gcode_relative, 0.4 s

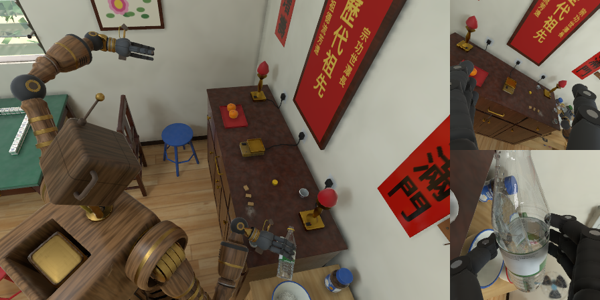R 420 -571 106, 18 -96 -22, -11 -24 96, 56, tips 0 -39 145, 23 34 146, 0 35 146, -23 35 146. L 662 355 586, 64 -73 -24, -55 -65 52, 126, tips 0 76 145, 23 -74 147, 0 -74 147, -23 -74 147. Camera -46 -501 1191, 55 33 -77, 56 -83 5

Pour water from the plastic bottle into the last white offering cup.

T1 G91 G1 X75.8 Y15.8 Z32.9 A8.5 B3.0 C-3.6 S41.3
T2 G91 G1 X0.0 Y-0.1 Z0.0
